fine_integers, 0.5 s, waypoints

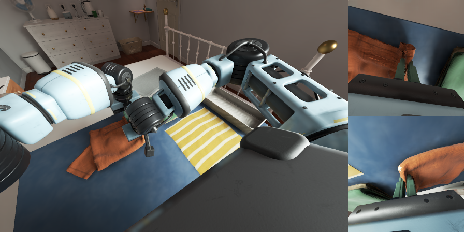R 498 -60 832, 45 9 -89, -7 100 7, 6. L 602 -48 829, 4 9 -100, 9 -99 -8, 9. Base. Head -31 49. Camera 204 -41 1231, 56 -34 -75, -52 -85 0
49755,-5954,83178,-713,26631,1131,635,60232,-4761,82855,-30543,-1404,-695,855,0,0,0,-5492,8496

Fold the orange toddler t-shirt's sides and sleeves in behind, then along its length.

49813,-6136,83438,-769,26664,873,3635,60252,-4991,83098,-30831,-1420,-637,3557,-2,-26,-1,-5470,8490
